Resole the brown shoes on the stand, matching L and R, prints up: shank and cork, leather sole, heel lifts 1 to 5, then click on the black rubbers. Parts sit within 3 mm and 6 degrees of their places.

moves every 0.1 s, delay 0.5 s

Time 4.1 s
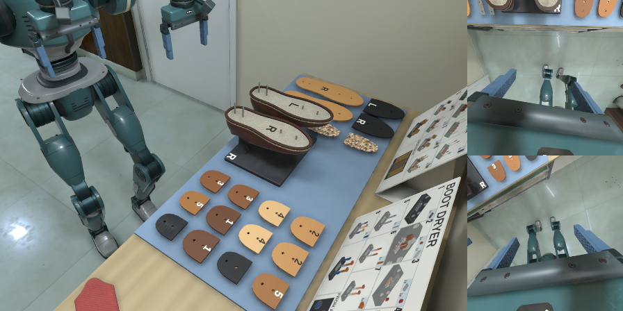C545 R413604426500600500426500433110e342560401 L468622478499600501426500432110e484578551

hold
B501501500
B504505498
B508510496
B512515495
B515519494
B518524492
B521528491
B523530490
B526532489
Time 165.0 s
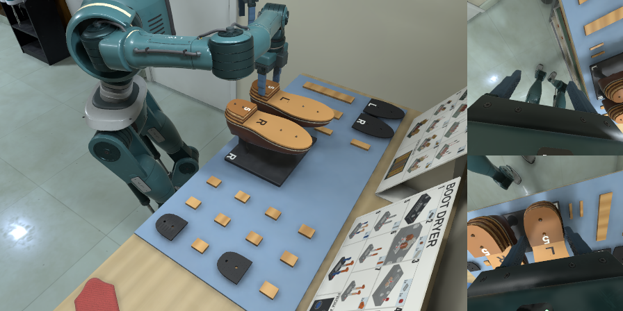C545 R527651475499600500558500581075e499586406 L512632548500600501528500404092e474582612

R508498450e479499465
R506502449
R502506448
R498509447
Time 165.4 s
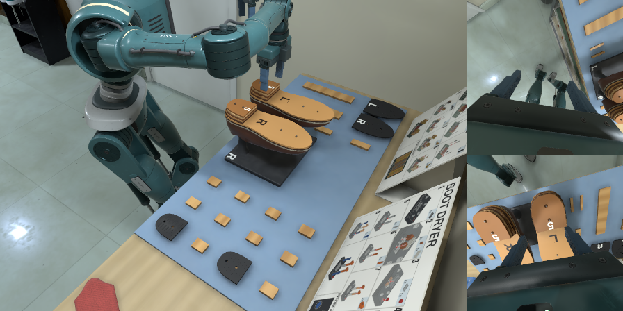C545 R529643466500600500558500581075e495583398 L512632548500600501528500404092e474582612

R495510449
R491512450
R487513452
R482513453
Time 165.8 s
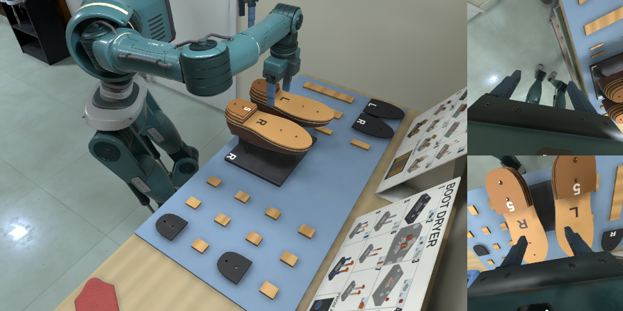C545 R531644444500600500558500581075e485584384 L512632548500600500528500404092e474581612

R477513455
R472513458
R468513461
R465513464
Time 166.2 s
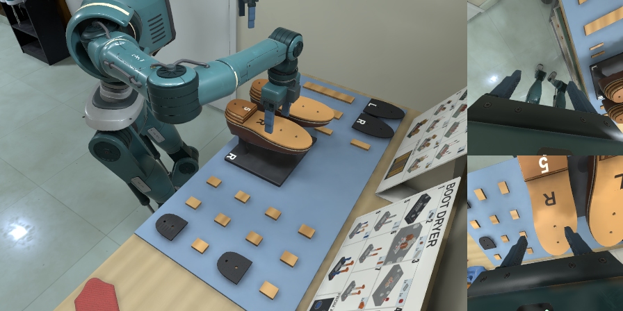C545 R527649422500600500558500581075e471588371 L512632548500600500528500404092e474581612

R461513468500500500500
R458512472
R456512475
R454514478e444510500
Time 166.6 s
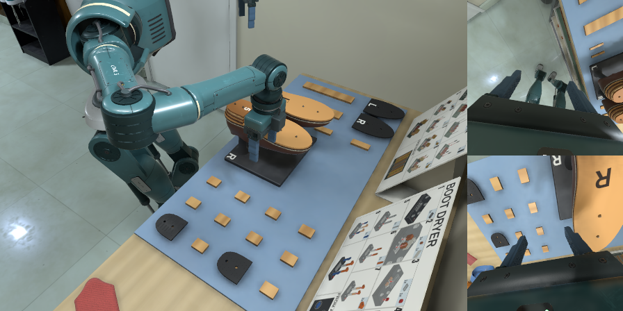C545 R515654403500600500558500581075e452593361 L512632548500600500528500404092e474581612

R454516482e445512504
R453517484
R454519486
R454523488499500500500
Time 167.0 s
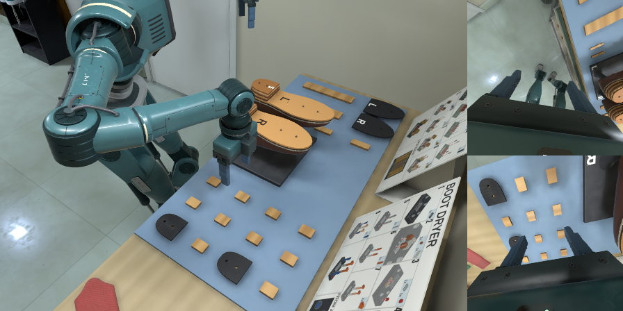C545 R496660391500600500558499581075e428597357 L512632548500600500528500404092e474581612

R459525491e455502517
R465527494
R474528496
R484527497
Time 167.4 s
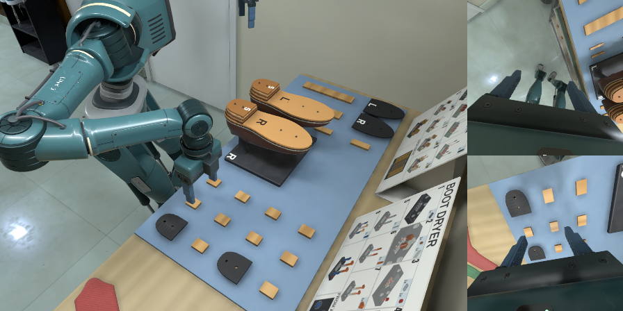C545 R475667384500600501558499581075e404601361 L512632548500600501528500404092e474581612

R491523498
R496516499
R499510500
R500505500
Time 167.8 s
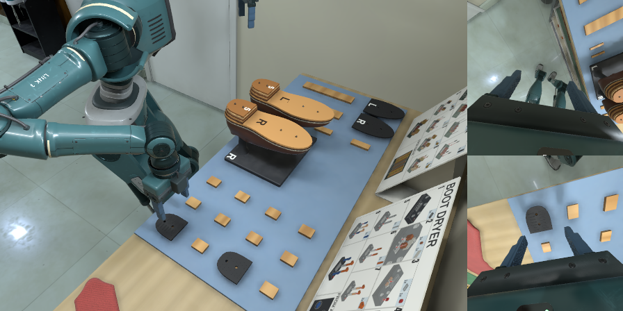C545 R460679381500600500558500581075e389600368 L512632548500600501528500404092e474582612

R501503500
Re499502500
hold
hold
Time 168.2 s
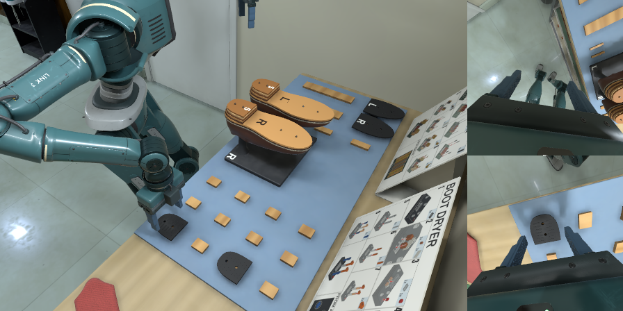C545 R457686381500600500558500581075e390600367 L512632548500600501528500404092e474582612

hold
hold
R498505499
R497511499
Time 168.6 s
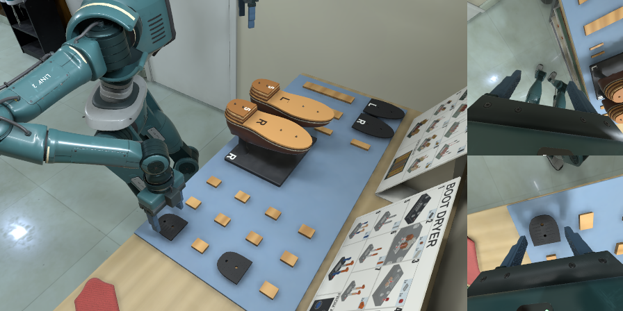C545 R457687381500600500558500581075e390600367 L512632548500600501528501404092e474581612

R498513499
R500511500
R500509500e508494495
R500506500e509493496 Le501505500
R500504500
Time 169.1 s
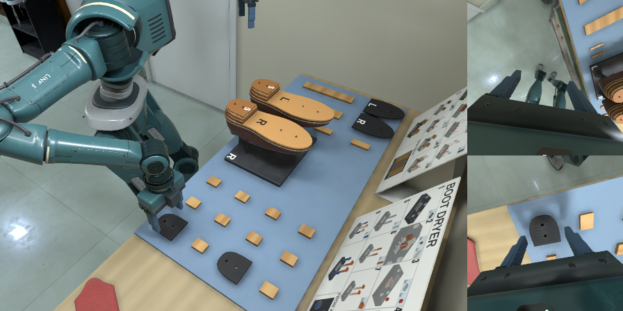C545 R457689381500600500558500581075e391600367 L512632548500600501528500404092e474581612

hold
hold
hold
R500500500501500500479
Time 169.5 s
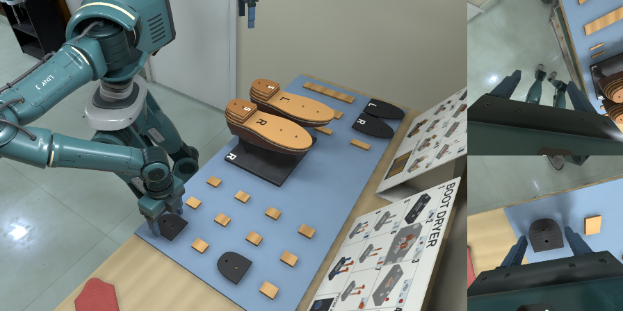C545 R457693381500600500558500581075e394599365 L512632548500600501528500404092e474582612

hold
R500500500500500500500
hold
R500494500
R501484500
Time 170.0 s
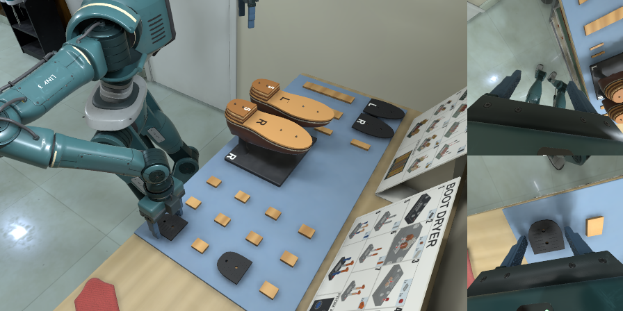C545 R457694381500600500558500581074e394599365 L512632548500600501528501404092e474583612

R505473502
R513464505
R523461508e508503496
R532462512e521506490
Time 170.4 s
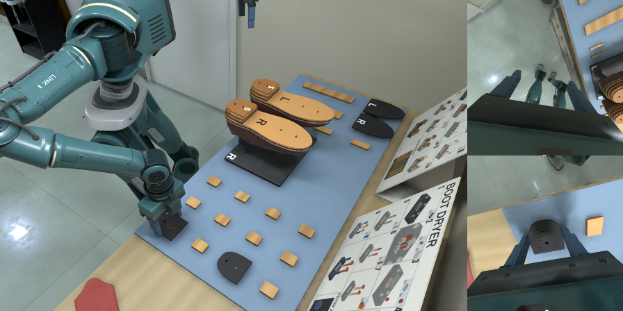C545 R457694381500600500558500581065e394598365 L512632548500600501528500404092e474583612

R537466516e535505486
R540471519e545502485
R541474522e552500487
R541476526e555497490
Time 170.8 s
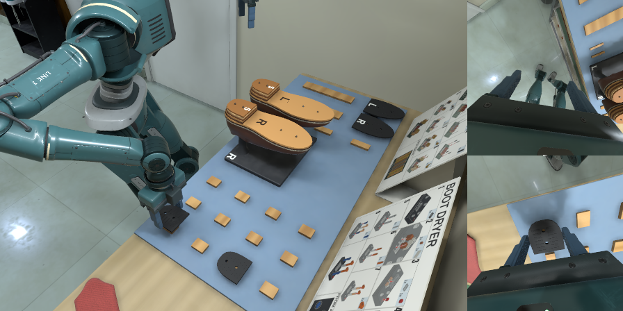C545 R461681382500600500558500581065e393598366 L512632548500600501528500404092e474583612

R539478531
R536480534
R532481537
R528481541
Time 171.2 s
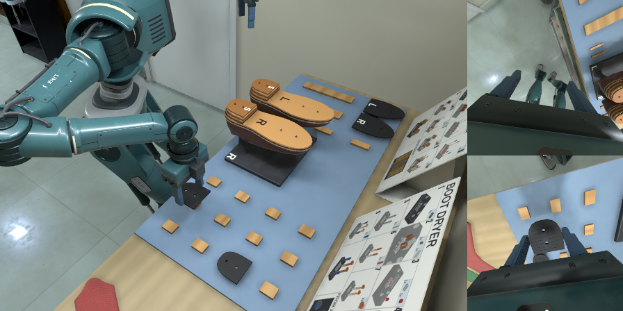C545 R477667389500600500558500581065e411599359 L512632548500600501528501404092e474582612

R522481544
R517481546
R512482549
R507484551e545484522
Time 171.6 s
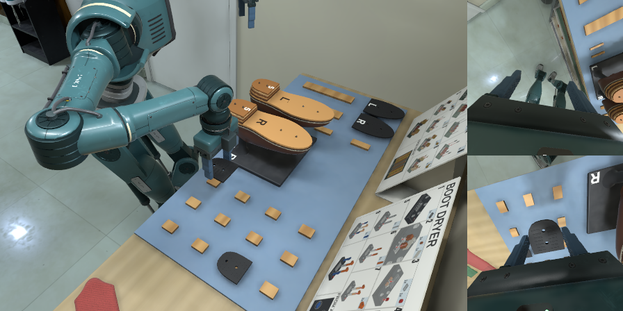C545 R494657402500600500558500581065e436596358 L512632548500600501528501404092e474582612

R503487549
R499490546
R496495540
R495500533
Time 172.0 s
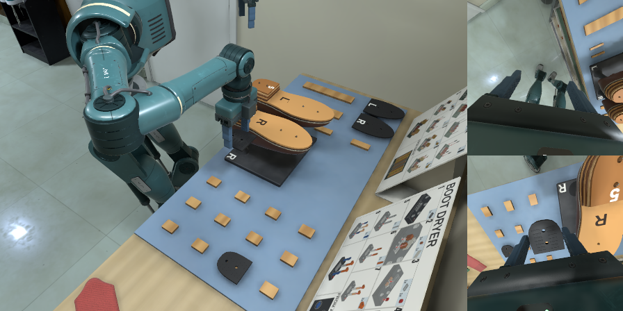C545 R503649422500600500558500581065e459591364 L512632548500600501528501404092e474582612

R496504524
R498508513
R499508505
R500505501
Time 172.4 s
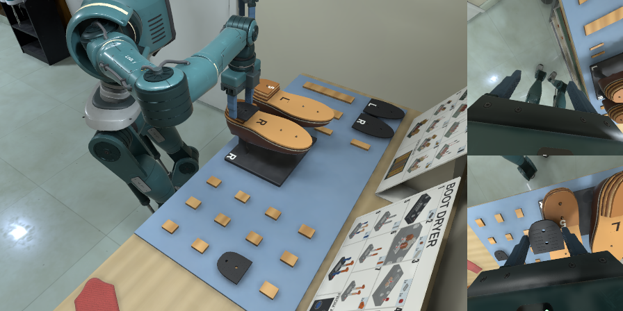C545 R505644443500600500558500581065e476585375 L512632548500600501528501404092e474583612

R500503500
hold
hold
hold
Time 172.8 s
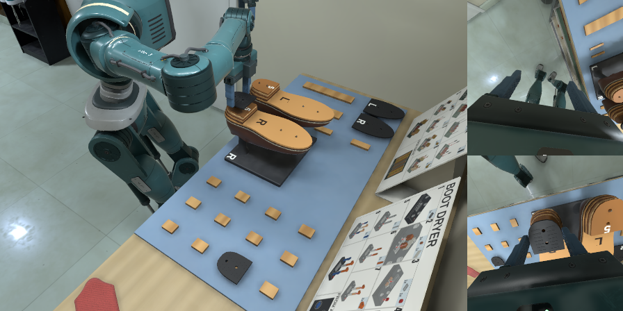C545 R503646452500600500558500581065e481586379 L512632548500600501528501404092e474583612

hold
hold
R501503500
R501506499
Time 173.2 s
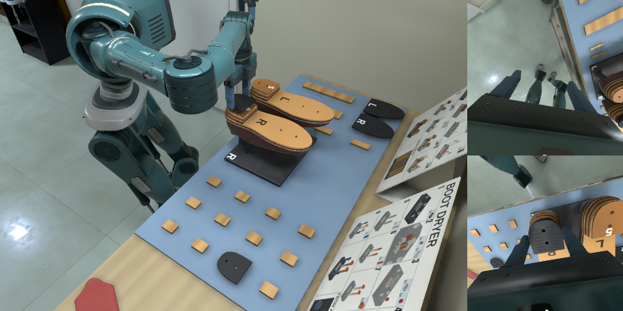C545 R503647452500600500558500581065e481586379 L512632548500600501528500404092e474583612

R501507499
R500506500
R500508500
R500510500
R500513500
R500515500
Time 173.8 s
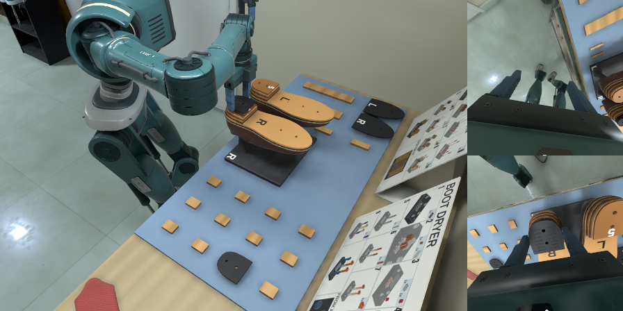C545 R504649451500600500558500581065e481587379 L512632548500600501528500404092e474583612

R500516500
R500515500
R500511500
R500506500e500499501
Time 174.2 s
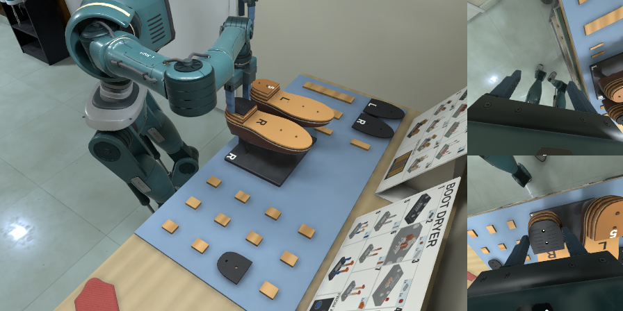C545 R504650452501600500558500581065e482588379 L512632548500600501528500404092e474582612

R500502500
R500498500
R500497500
R500497500500499501500
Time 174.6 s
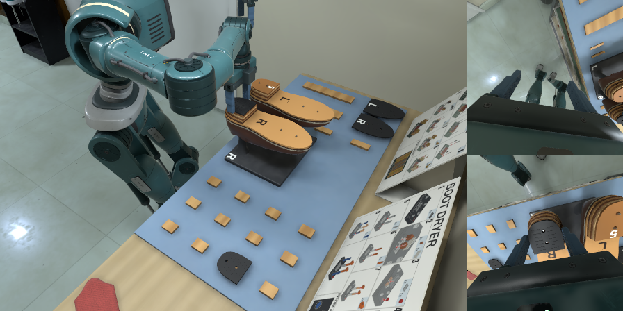C545 R504650452502600499558500581065e482588380 L512632548500600501528500404092e474583612

hold
hold
hold
R500500500500500500500
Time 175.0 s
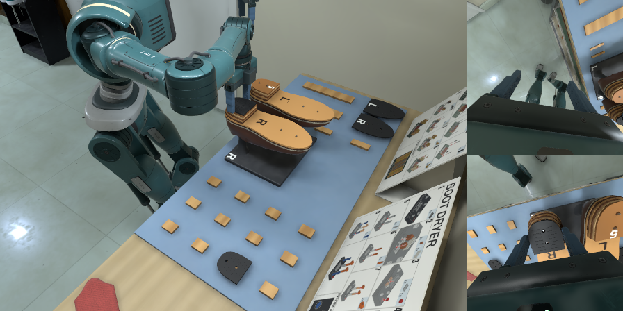C545 R504650452500600500558500581065e481587379 L512632548500600501528501404092e474583612

hold
hold
hold
R500500500500500500510
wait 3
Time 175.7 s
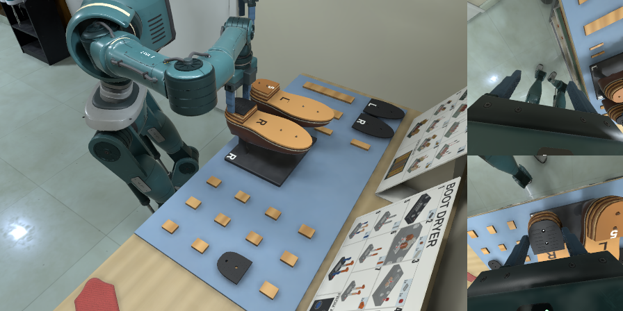C545 R504650452500600501558500581065e481587379 L512632548500600501528501404092e474583612

R499497499
R499488498
R500482492
R499484481
R499491468499500500500
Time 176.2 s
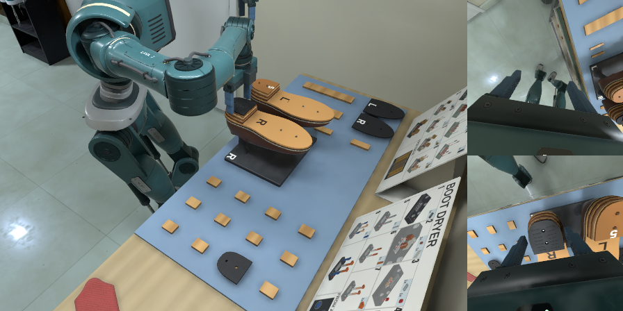C545 R504650452500600501558500581075e481587379 L512632548500600501528501404092e474583612

R498500458
R498506451
R497510449
R497512450
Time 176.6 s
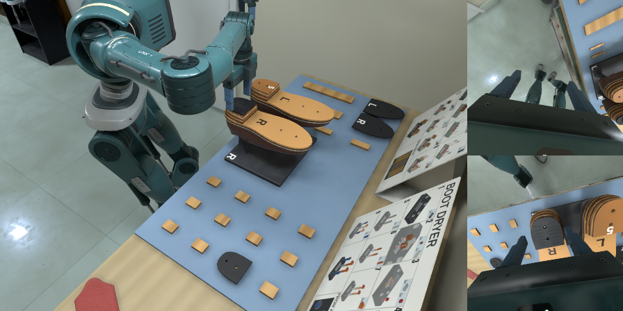C545 R503645449500600501558500581075e477585376 L512632548500600501528500404092e474583612

R498513451
R499514450
R498514450
R498514451500500500500
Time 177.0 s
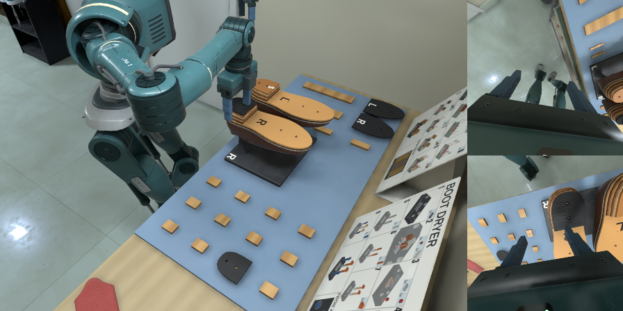C545 R502645430500600500558500581075e460590364 L512632548500600500528500404092e474583612

R498514451
R498514451
R498515451
R498516451
